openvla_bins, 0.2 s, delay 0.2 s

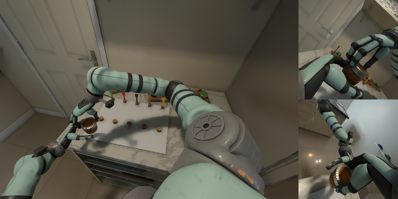R -246 93 482, -3 73 68, -90 28 -34, 51, tips 12 7 105, 18 71 106, 3 70 105. L -247 120 506, 95 -16 27, 30 66 -69, 69, tips 13 2 105, 18 -80 105, 4 -80 105. Base. Head -48 41. Camera 588, 3 -73 -68

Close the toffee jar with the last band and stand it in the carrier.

128 128 127 130 70 74 116 128 128 128 128 128 128 128 128 128 128 128 128 128 128 128 216 128 128 128 128 128 128 128 128 128 128 128 128 128 128
